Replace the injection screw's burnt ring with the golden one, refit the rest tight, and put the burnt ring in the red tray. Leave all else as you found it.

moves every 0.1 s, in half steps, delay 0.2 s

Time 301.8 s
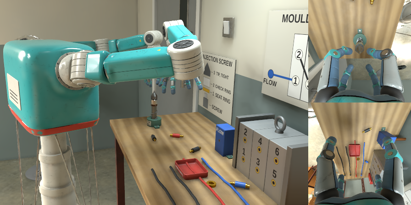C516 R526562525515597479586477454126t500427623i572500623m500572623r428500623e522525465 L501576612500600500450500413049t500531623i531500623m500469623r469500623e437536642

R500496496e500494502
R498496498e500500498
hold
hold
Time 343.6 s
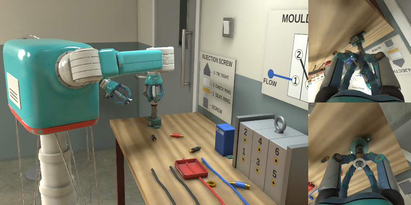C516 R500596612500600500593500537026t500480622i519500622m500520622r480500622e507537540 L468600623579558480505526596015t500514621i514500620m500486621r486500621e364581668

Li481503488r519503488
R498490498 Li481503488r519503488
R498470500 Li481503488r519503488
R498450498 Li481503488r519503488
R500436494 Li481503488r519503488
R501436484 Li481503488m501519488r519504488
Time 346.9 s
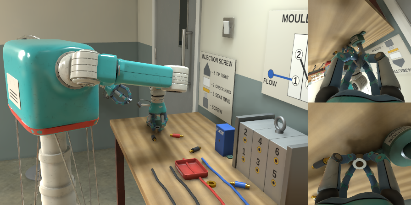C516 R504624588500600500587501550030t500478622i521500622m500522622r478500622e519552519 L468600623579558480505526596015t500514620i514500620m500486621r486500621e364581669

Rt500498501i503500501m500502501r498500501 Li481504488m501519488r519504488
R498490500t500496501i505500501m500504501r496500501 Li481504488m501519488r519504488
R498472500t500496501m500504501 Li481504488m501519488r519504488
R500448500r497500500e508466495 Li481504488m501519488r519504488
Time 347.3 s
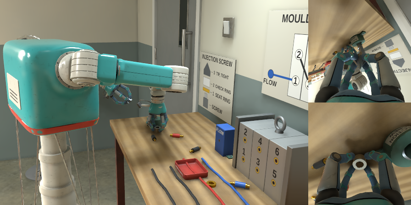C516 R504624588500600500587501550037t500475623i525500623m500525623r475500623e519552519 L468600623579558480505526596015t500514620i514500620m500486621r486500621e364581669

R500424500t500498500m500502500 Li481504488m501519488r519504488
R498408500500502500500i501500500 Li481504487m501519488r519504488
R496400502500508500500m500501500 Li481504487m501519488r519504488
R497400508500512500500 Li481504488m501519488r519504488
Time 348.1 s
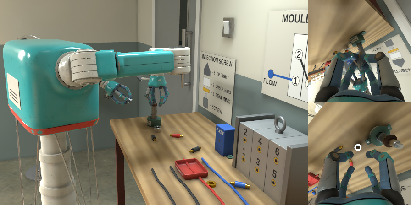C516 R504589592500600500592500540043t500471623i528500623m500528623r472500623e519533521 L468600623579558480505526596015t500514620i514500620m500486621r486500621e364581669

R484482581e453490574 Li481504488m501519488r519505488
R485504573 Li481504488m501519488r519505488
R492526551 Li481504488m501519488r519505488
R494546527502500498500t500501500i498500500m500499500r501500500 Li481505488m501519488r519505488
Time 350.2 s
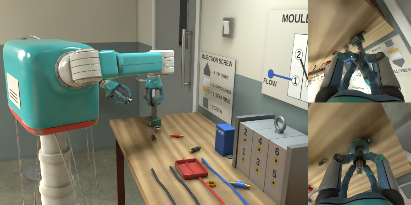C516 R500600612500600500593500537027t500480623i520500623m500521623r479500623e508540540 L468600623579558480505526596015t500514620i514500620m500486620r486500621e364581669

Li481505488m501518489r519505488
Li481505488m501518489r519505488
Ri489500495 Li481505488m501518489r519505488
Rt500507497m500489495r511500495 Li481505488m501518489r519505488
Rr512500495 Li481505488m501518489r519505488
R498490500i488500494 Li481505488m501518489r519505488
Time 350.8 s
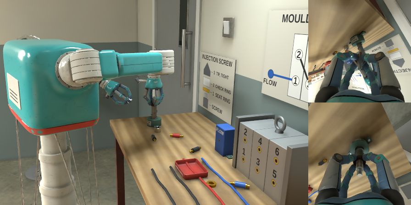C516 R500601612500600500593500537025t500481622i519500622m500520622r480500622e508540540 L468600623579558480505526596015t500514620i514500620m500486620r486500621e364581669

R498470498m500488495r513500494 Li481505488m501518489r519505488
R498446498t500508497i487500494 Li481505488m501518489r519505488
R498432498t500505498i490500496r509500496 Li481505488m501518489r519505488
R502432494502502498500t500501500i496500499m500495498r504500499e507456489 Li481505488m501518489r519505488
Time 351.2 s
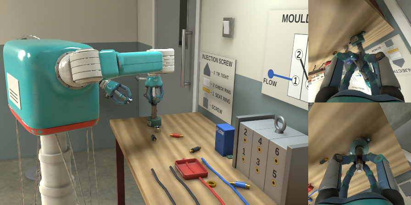C516 R500595612500600500593500537013t500486620i512500619m500513620r487500619e508537540 L468600623579558480505526596015t500514620i514500620m500486620r486500621e364581669

R507450479507504491500t500502500i497500500m500496499r503500500e522466472 Li481505488m501518489r519505488
R516472467513508485500t500504499i496500499m500495498r504500499e535478451 Li481505488m501518489r519505488
R515490465515508487500t500494503i508500504m500508504r492500504 Li481505488m501518489r519505488
Rt500494504i510500505m500508505r492500505 Li481505488m501518489r519505488
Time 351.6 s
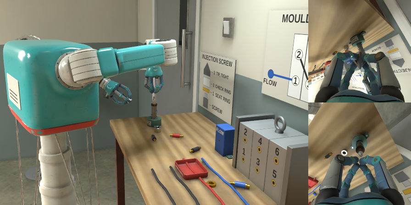C516 R502585608506600505594492534005t500489619i507500618m500508618r492500618e512530534 L468600623579557480505526596015t500514620i514500620m500486620r486500621e364581669

R500498496502502498500 Li481505488m501518489r519505488
Li481505488m501518489r519505488
Li481505488m501518489r519505487
Rt500498500i503500500m500503500r497500500 Li481505488m501518490r519505488
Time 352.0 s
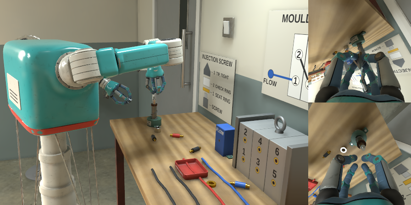C516 R503585606509599509594488531019t500483623i516500623m500516623r484500623e514529531 L468600623579558480505526596015t500514620i514500620m500486620r486500621e364581669

R494498506496498502500t500490500i511500500m500511500r489500500 Li481505488m501518490r519505488
R491500517492496507500t500489500m500511500r489500500 Li481505488m501518489r519505488
R488504523491494511500t500492500 Li481505488m501518489r519505488
R486512523489492513500 Li481505488m501518489r519505488
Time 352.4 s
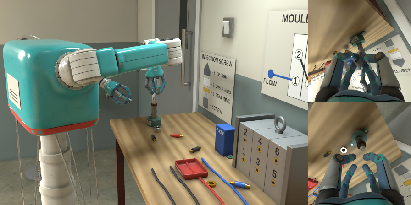C516 R503585608507600506594491533034t500475623i524500623m500523623r477500623e512530533 L468600623579558480505526596015t500514620i514500620m500486621r486500621e364581669

R489528517491494509500 Li481505488m501518489r519505488
R493544509 Li481505488m501518489r519505488
R496552502 Li481505488m501518489r519505488
R500550500500500500500 Li481505488m501518489r519505488
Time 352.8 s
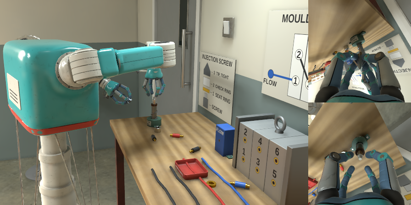C516 R500591612500600500593500537041t500472623i527500623m500527623r473500623e508534539 L468600623579558480505526596015t500514620i514500620m500486621r486500621e364581669

R498542500 Li481505488m501518489r519505488
R498530498 Li481505488m501518489r519505488
R500516498 Li481505488m501518489r519505488
R500504498 Li481505488m501518489r519505488
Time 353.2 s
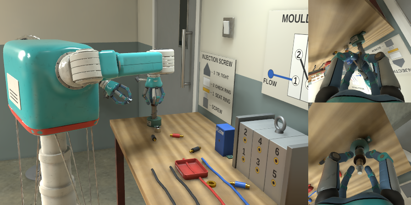C516 R500601612500600500593500537042t500472623i527500623m500527623r473500623e508540540 L468600623579558480505526596015t500514620i514500620m500486621r486500621e364581669

Li481505488m501518489r519505488
Rt500503500i498500500m500497500r502500500 Li481505488m501518489r519505488
Rt500511500i489500500m500489500r511500500 Li481505488m501518489r519505488
Rt500504498i494500498m500494498r505500498 Li481505488m501518489r519505488
Rt500502500i498500500m500498500r501500500 Li481505488m501518489r519505488
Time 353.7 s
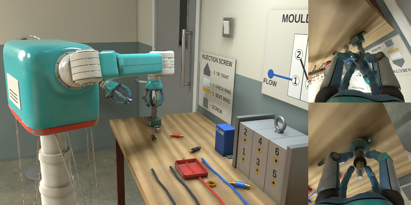C516 R500602612500600500593500537038t500474623i526500623m500526623r474500623e508541540 L468600623579558480505526596015t500514620i514500620m500486621r486500621e364581669

Rt500503500i499500500m500499500r503500500 Li481505488m501518489r519505488
Rt500507498i491500497m500490497r508500498 Li481505488m501518489r519505488
Rt500512495i483500493m500482492r517500493 Li481505488m501518489r519505488
Rt500515493i478500489m500477488r521500489 Lt500486491i481505488m501518489r519505488
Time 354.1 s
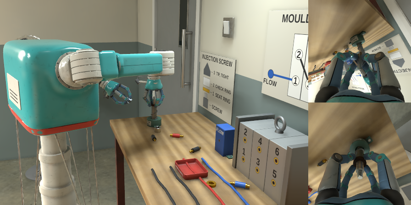C516 R500602612500600500593500537028t500480623i521500623m500521623r479500623e508541540 L468600623579558480505526596015t500514620i514500620m500486621r486500621e364581669

Rt500514493i479500489 Li481505488m501518489r519505488
Li481505488m501518489r519505488
Li481505488m501518489r519505488
Li481505488m501518489r519505488
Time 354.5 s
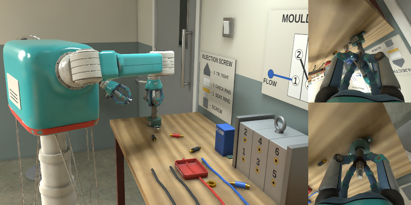C516 R500602612500600500593500537024t500481622i519500622m500519623r481500622e508541540 L468600623579558480505526596015t500514620i514500620m500486621r486500621e364581669

Li481505488m501518489r519505488
Li481505488m501518489r519505488
R498482500 Li481505488m501518489r519505488
R498462500 Li481505488m501518489r519505488
R498446498 Li481505488m501518489r519505488
R498444498e502462496 Li481505488m501518489r519506488
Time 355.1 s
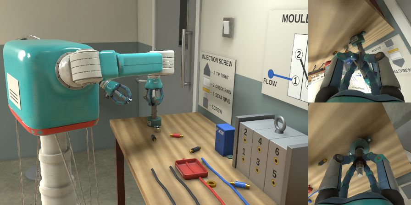C516 R500598612500600500593500537024t500481622i519500622m500519623r481500622e508539540 L468600623579558480505526596015t500514620i514500620m500486621r486500621e364581669

R500444496502500500500e505466492 Li481505488m501518489r519506488
R503446490504502496500e511470485 Li481505488m501518489r519506488
R510462475509506489500e525474464 Li481505488m501518489r519506488
R517480463515510485500 Li481505488m501518489r519506488
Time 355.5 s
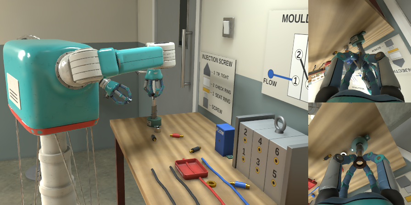C516 R501587611501600502593498536024t500481622i519500622m500519623r481500622e509532538 L468600623579558480505526596015t500514620i514500620m500486621r486500621e364581669

R522500450521512480500 Li481505488m501518489r519506488
R524508446524512478500 Li481505488m501518489r519506488
R524512444526514478500 Li481505488m501518489r519506488
R524512444527514480500 Li481506488m501518489r519506488
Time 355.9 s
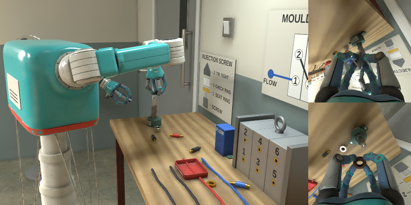C516 R506586602516597515594480527024t500481622i519500622m500519623r481500622e518529524 L468600623579557480505526596015t500514620i514500620m500486621r486500621e364581669

R524512444527512480500 Li481506488m501518489r519506488
R524512442527512480500 Li481506488m501518489r519506488
R526512440527512480500 Li481506488m501518489r519506488
R528512440529512482500 Li481506488m501518489r519506488
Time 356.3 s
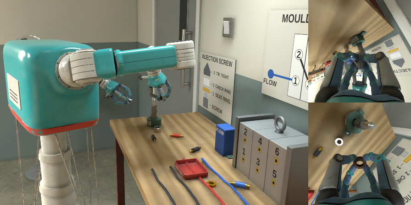C516 R512589590533589532592462511024t500481622i519500622m500519623r481500622e524531508 L468600623579557480505526596015t500514620i514500620m500486621r486500621e364581669

R527514432529514484500 Lt500486492i481506488m501518489r519506488
R528516422531514486500e507524403 Li481506488m501518489r519506488
R532516411529516488500 Li481506488m501518489r519506488
R533516403526516494500 Li481506488m501518489r519506488
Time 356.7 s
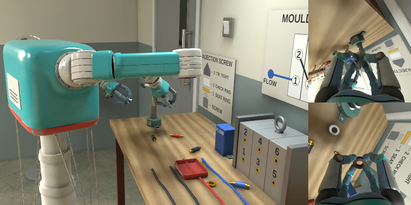C516 R519592576548575546586450492024t500481622i519500622m500519623r481500622e527536489 L468600623579558480505526596015t500514620i514500620m500486621r486500621e364581669

R531514399520516503500 Li481506488m501518489r519506488
R529512398513516509500e471488380 Li481506488m501518489r519506488
R523510398503516518500e462470394 Li481506488m501518489r519506488
R519510398498516524500e457452403 Li481506488m501518489r519506488
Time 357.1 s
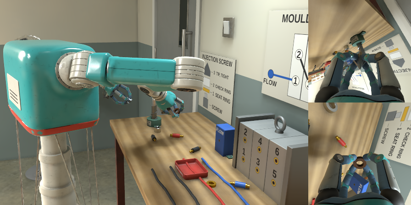C516 R526596555553568551585453474024t500481622i519500622m500519623r481500622e522538463 L468600623579558480505526596015t500514620i514500620m500486621r486500621e364581669

R517508405492514527500e454448419 Li481506488m502518489r519506488
R512506413486512529500 Li481506488m502518489r519506488
R508504421482512531500 Li481506488m502518489r519506488
R509500425482514529500 Li481506488m502518489r519506488
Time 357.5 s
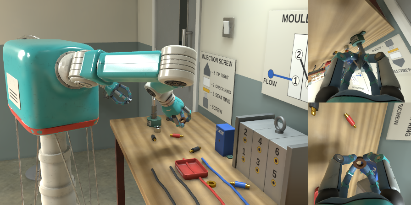C516 R529598534543580541589468467024t500481622i519500622m500519623r481500622e513528445 L468600623579558480505526596015t500514620i514500620m500486621r486500621e364581669

R509502425480514530500 Li481506488m502518489r519506488
R507502425480512530500 Li481506488m502518489r519506488
R507502427480512530500 Li481506488m502518489r519506488
R507504427480514528500 Li481506488m502518489r519506488
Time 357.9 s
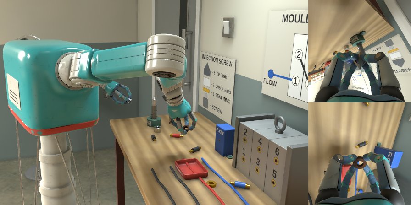C516 R530600517528593526591483462024t500481622i519500622m500519623r481500622e505521438 L468600623579557480505526596015t500514620i514500620m500486621r486500621e364581669

R507504427478514528500 Li481506488m502518489r519506488
R507506427478514526500 Li481506488m502518489r519506488
R505518435480512524500 Li481506488m502518489r519506488
R504532448483510519500 Li481506488m502518489r519506488
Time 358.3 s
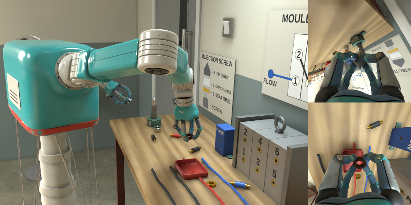C516 R532601501510599509589495455024t500481622i519500622m500519623r481500622e502519434 L468600623579558480505526596015t500514620i514500620m500486621r486500621e364581669

R504540468489506511500 Li481506488m502518489r519506488
R501538486494502504500 Li481506488m502518489r519506488
R498524494 Lt500486491i481506488m502518489r519506488
Li481506488m502518489r519506488
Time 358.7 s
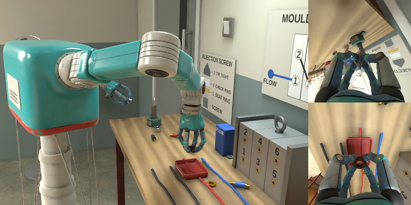C516 R532609493500600500587500451024t500481622i519500622m500519623r481500622e504522436 L468600623579558480505526596015t500514620i514500620m500486621r486500621e364581669

Li481506488m502518489r519506488
Li481506488m502518489r519506488
R500498500 Li481506488m502518489r519506488
R502516498 Li481506488m502518489r519506488
R504538496 Li481506488m502518489r519506488
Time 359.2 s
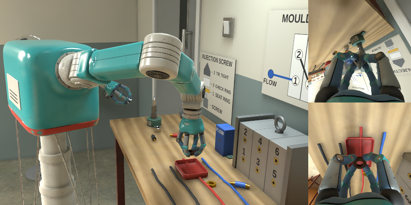C516 R532611493500600500587500451024t500481622i519500622m500519623r481500622e504522436 L468600623579558480505526596015t500514620i514500620m500486621r486500621e364581669

R504550496 Li481506488m502518489r519506488
R502550498 Li481506488m502518489r519506488
R500540498e515512515 Li481506488m502518489r519506488
R500528498 Li481506488m502518489r519506488
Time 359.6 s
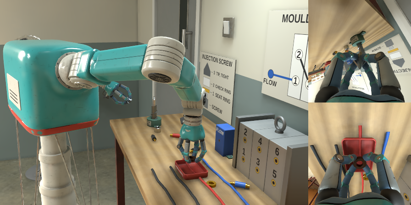C516 R533619493500600500587500451024t500481622i519500622m500519623r481500622e507526438 L468600623579558480505526596015t500514620i514500620m500486621r486500621e364581669

R500512500 Li481506488m502518489r519506488
Li481506488m502518489r519506488
Li481506488m502518489r519506488
Li481506488m502518489r519506488
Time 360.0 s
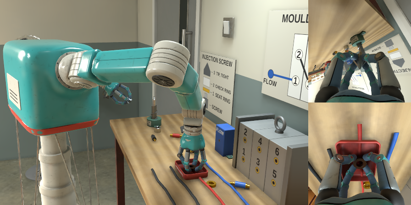C516 R533625493500600500587500450024t500481622i519500622m500519623r481500622e509527440 L468600623579558480505526596015t500514620i514500620m500486621r486500621e364581669

Li481506488m502518489r519506488
Li481506488m502518489r519506488
Rt500509496i487499494m500486494r513499494 Li481506488m502518489r519506488
Rt500501499i498500499m500497499r502500499 Li481506488m502518489r519506488
Rt500499500i501500500m500501500r499500500 Li481506488m502518489r519506488
Rt500498500i502500500m500502500r498500500 Li481506488m502518489r519506488
Rt500497500i503500500m500503500r497500500 Li481506488m502518489r519506488
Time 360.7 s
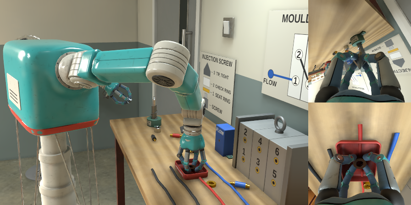C516 R533625493500600500587500450026t500480623i520500623m500520623r480500623e509527440 L468600623579558480505526596015t500514620i514500620m500486621r486500621e364581669

Rt500494500i506500500m500506500r494500500 Li481506488m502518489r519506488
Li481506488m502518489r519506488
Rt500496500 Li481506488m502518489r519506488
Rr497500500 Li481506488m502518489r519506488
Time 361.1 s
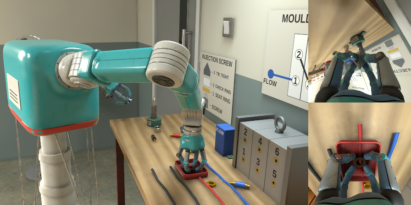C516 R533625493500600500587500450035t500476623i524500623m500525623r476500623e509527440 L468600623579558480505526596015t500514620i514500620m500486621r486500621e364581669

Li481506488m502518489r519506488
R500492500 Li481506488m502518489r519506488
R500474500 Li481506488m502518489r519506488
R500452498 Li481506488m502518489r519506488
R500434496 Li481506488m502518489r519506488
